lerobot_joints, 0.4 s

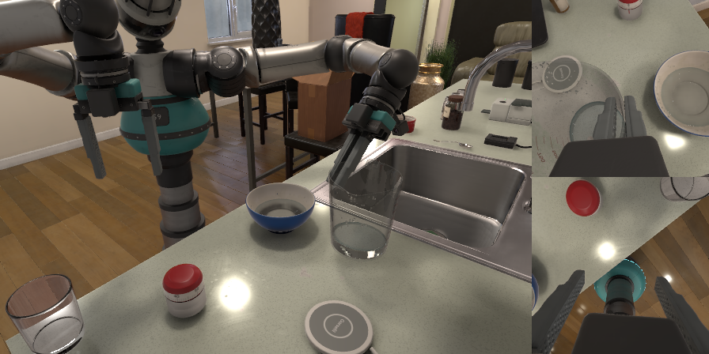R joints 112 12 -92 83 -69 96 -109, 400 32 212, 0 0 -100, 0 -100 0, 80. L joints 44 98 -44 94 132 -70 -69, 369 383 153, 36 -54 -76, -86 -50 -5, 9. Torso joints 263. Camera 909 235 437, -89 3 -45, 6 100 -4
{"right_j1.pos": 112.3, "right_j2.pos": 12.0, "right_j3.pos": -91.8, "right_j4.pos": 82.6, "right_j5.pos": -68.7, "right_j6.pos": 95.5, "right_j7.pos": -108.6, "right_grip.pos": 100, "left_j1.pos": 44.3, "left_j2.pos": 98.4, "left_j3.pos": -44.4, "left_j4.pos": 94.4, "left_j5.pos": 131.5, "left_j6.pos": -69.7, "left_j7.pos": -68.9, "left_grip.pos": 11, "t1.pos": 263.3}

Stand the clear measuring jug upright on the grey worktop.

{"right_j1.pos": 112.3, "right_j2.pos": 12.0, "right_j3.pos": -91.8, "right_j4.pos": 82.8, "right_j5.pos": -68.7, "right_j6.pos": 95.5, "right_j7.pos": -108.6, "right_grip.pos": 100, "left_j1.pos": 42.9, "left_j2.pos": 98.5, "left_j3.pos": -48.6, "left_j4.pos": 95.7, "left_j5.pos": 133.0, "left_j6.pos": -63.9, "left_j7.pos": -72.6, "left_grip.pos": 1, "t1.pos": 263.4}
